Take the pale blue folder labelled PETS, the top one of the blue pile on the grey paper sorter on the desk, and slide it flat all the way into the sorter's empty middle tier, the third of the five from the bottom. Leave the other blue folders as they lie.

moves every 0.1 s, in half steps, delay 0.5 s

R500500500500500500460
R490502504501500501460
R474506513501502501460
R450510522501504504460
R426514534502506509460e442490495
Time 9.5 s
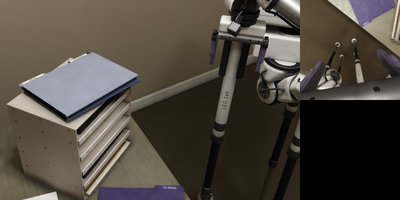C537 R562624458501600500403501525110e632610424

R411518541504506510460e420496488
R402522546506508510460e407502486
R398522548505508512460e393516482
R398522548505508512468e374536478
R397522546505508512500e376538487
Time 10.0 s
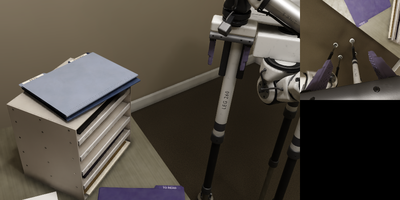C537 R555625461499600501404498527068e628609424

R395522547505508512500e383538497
R396520549505508512500e393532509
R398520550505508512500e408522517
R398522548505508512500e416518523
R397520546506508513500e409534524
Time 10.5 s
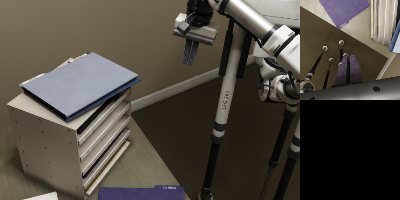C537 R527631474489599506407488533000e596613420

R397522546506508513500e412536530
R397522546505508512500e423526536
R398520548503508513500
R398520548503508513500
R397520546505508512500
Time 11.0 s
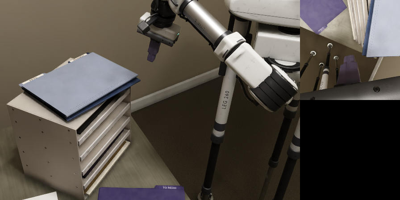C537 R500636486481597512411477539000e571620425

R397520546505508512500
R397520546506508513500
R398520548506508513500
R398520545505508512500
R398520545505506512500
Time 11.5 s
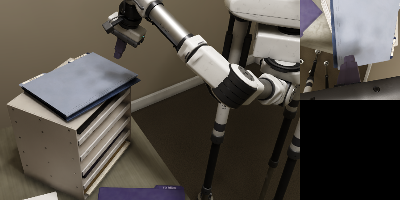C537 R474642498473595518416468544000e553625436

R397522546503506513500
R397522546503508513500
R408524541504508510500
R424530535504504507500
R444536528502502506500
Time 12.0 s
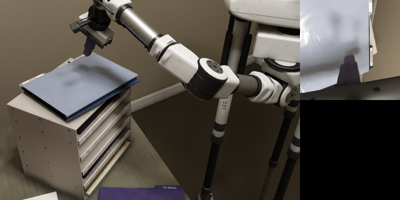C537 R448647511466591524423458548000e538630452

R463542519
R478536509500500503500
hold
hold
hold
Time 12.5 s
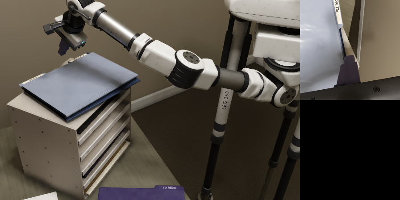C537 R426654521461587529429451550000e527635471

R500500500
hold
R499504501
R494516502
R491528502
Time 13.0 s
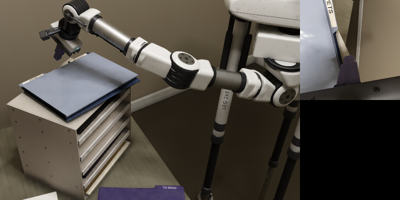C537 R424659522460587529429450550000e526637473

R493532501
R499526499
R507514493
R515506487
R525500477
R534500470
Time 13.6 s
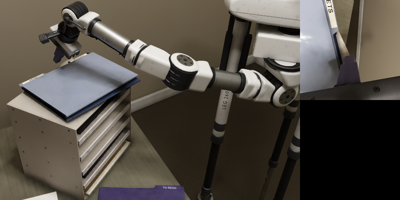C537 R422663523460587529429450550000e526640473

R540500464
R543500464
R543500464
R536500468
R521500481
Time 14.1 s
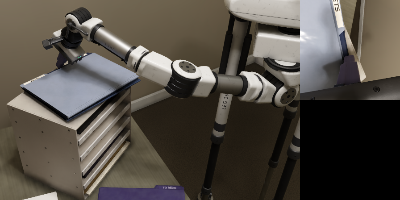C537 R426665519459587529429450550000e527641466

hold
hold
R500496500
R503480497
R507462493501500501528
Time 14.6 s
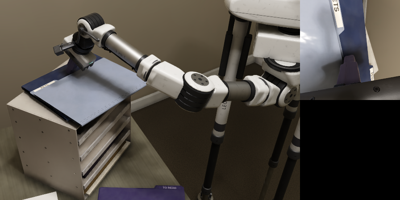C537 R437665510459587529429450550000e535641450

R522458480507502507500
R540466464512502513500
R557482447516504521500e564538398
R568492438520504525500e585554385
R572496434522504528500e596568388
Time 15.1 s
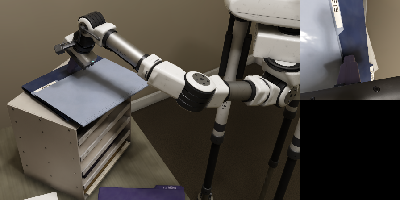C537 R437661510459587529429450550000e535639450

R575496434524504527500
R578494434524504527500
R576494432524504527500
R576494432522506528500
R576496432522506528500
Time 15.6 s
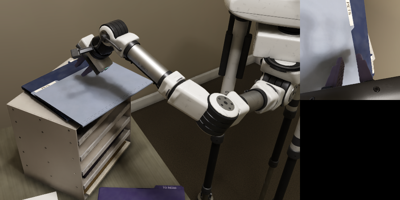C537 R452656497445572542442431543028e553648425

R576496432522504528500
R573498435522504528500
R560508447524504527500
R544524459524504527500
R523542477523502525500
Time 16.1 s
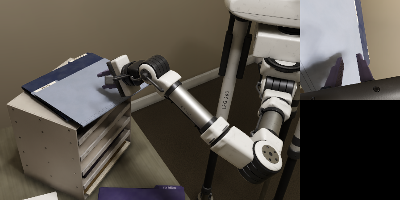C537 R472655479431546556464411529028e581672409

R509550492521502524500
R500548503517500519500
R497538503513500515500
R499520501508500509500
R500508500
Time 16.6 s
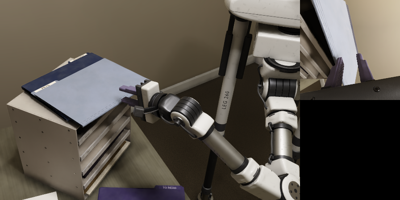C537 R486658467425515564488401510028e600703413

hold
hold
R490500509
R479498519
R473498527
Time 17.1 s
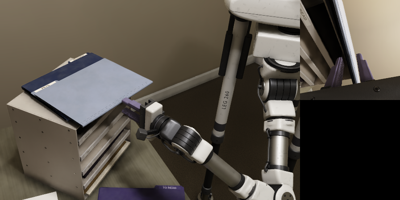C537 R486666467424499565500400499028e603720423

R473498527500498500500
R474498525
R477498523
R486498515
hold
hold
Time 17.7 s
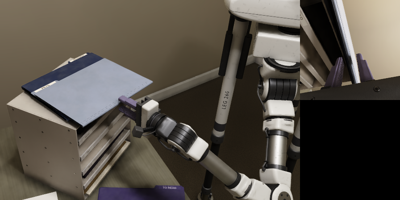C537 R481666471424500565500400500028e598718422

R500500500500500500478
hold
hold
hold
hold
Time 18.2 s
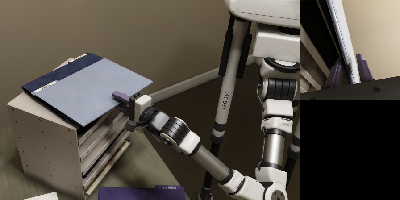C537 R478665475423500564500400500028e595716422

hold
R501496499
R504486496
R507476493
R506480495
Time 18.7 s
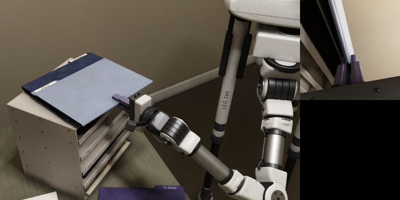C537 R478665475423500564500400500006e595716422

R503490497
hold
hold
R519500491501498501500
R541500480501496501500
R566498466501494501500
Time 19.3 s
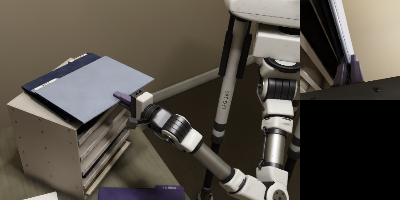C537 R479662474423500564500400500006e595714420

R582498460500492500500
R593498455500490500500
R599498455500490500500e582536532
R599498455501490501500
R600498457501490501500
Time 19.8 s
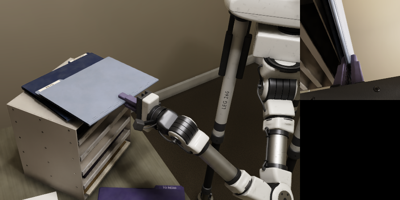C537 R486662470422500562500400500006e603717421

R600498459500488500500
R602498461501488499500
R602502461503488500500
R597512462501488501500
R577542472500490500500
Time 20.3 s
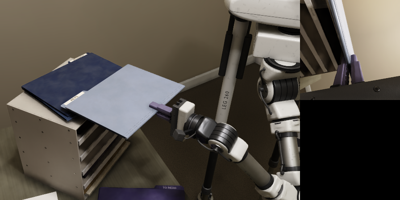C537 R511662459416500555500400500006e624726430

R549576483500492500500
R519598494
R499602501
R490586506e424548610
R488562508e430530584
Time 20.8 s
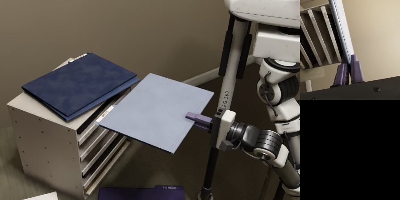C537 R536665449411500545500400499006e639736448

R488550505e473512551
R487548506e533498525
R484566509e586486515
R479588513e597478519
R474594515e575480519
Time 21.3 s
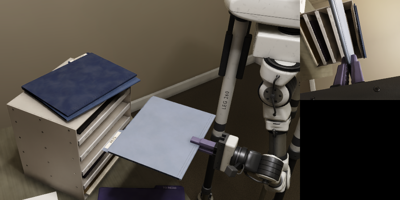C537 R537687449410499543501400499006e622752479

R468582518e546486513
R465556521e517494504
R460530522e496500498
R469510517
R485502508
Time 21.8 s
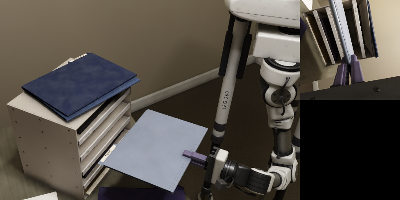C537 R531706452410499543501400499006e638749485

hold
hold
R484498506
R466498516499502501500
R447498525e462510496
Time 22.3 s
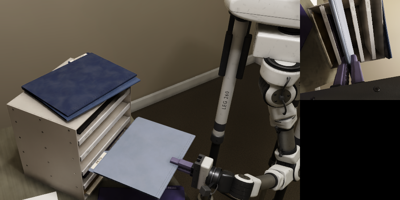C537 R524714456410499543500400499006e640749485

R437498532e462508488
R426500537e460508482
R420502539500500500500e456508480
R417502542e444510488
R415502543499500499500e432512504
R414502542e419512521
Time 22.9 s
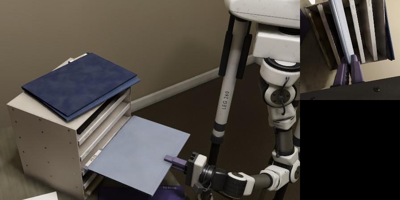C537 R516713459410500544500400500006e633750483

R415502540e418508528
R421504538e425506529
R431504534500498500500
R447504528
R461504519499500499500
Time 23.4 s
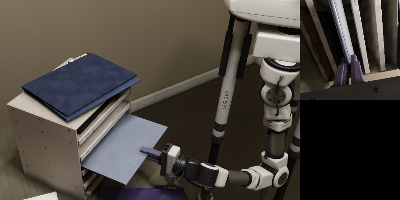C537 R495714470410501544499400501006e617753483

R468506515
R472504514
R484504509
R494500502
hold
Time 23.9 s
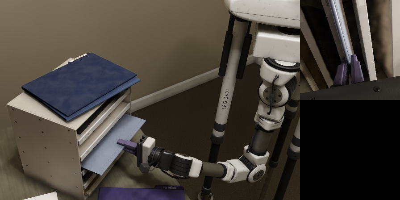C537 R478715478410501544499400501006e604754489

hold
R500500500500500500518
hold
hold
hold
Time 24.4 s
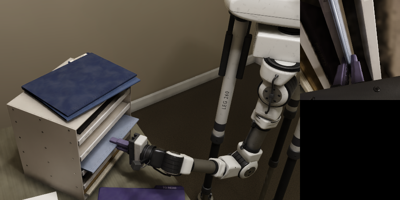C537 R472716480410502544498400501006e598753493

hold
hold
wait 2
R506498498498500494500
R513498494494500487500
R520496490490500480500
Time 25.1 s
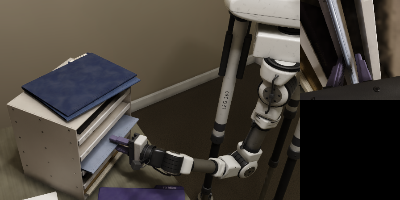C537 R472716480410502544498400501024e598753493

R523496487487498474500
R526496485488498471500
R528496486488500471500e454488514
R523496487489500475500
R516496491490500482500
R509498498495500491500
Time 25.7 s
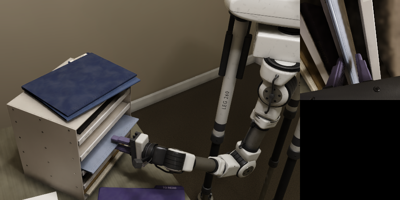C537 R475716479411512544490401506024e595753494

hold
R500500500
R500500500500500500476
hold
R500500500
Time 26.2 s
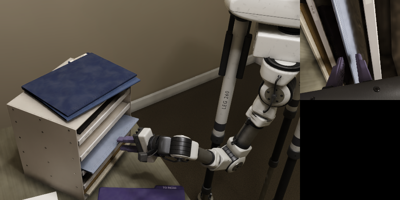C537 R481715476416536540467407516024e585750498

hold
hold
hold
R497500500
R483500507
R466500516
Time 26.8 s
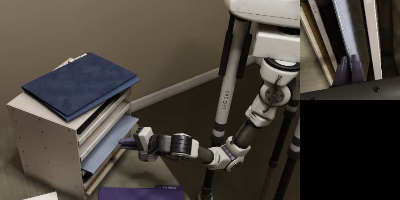C537 R481715476416537540467407516000e585750498

R456502523
R456502523
R462502520
R469500517
R474504513
R477508510
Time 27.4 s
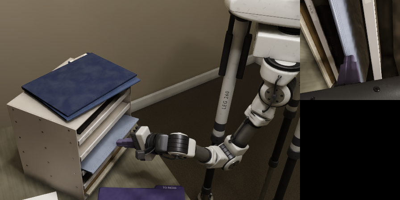C537 R477715478416537540467407516000e580749500

R480508510
R484504509
R490502506
R494502502
hold
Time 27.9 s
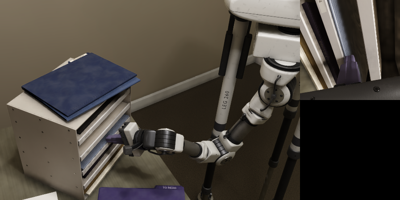C537 R469715482416537540467407516000e576747503

hold
R501492499
R507484496
R522482489
R538486480500500500540
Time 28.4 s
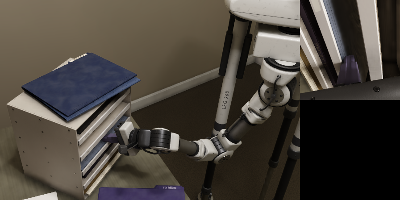C537 R465716484416537540467407516000e575746504

R550488475500500500540
R557490471500500500540
R566490469500500500540e533514474
R569492466500500500540e536516471
R561496470500500500540e531512475
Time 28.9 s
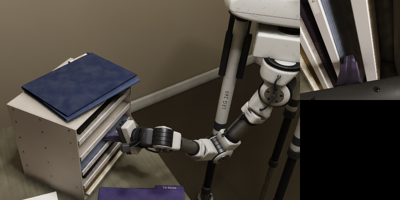C537 R468714482416537540467407516000e574746504

R547496477500502500539e522508483
R526498487
hold
hold
hold
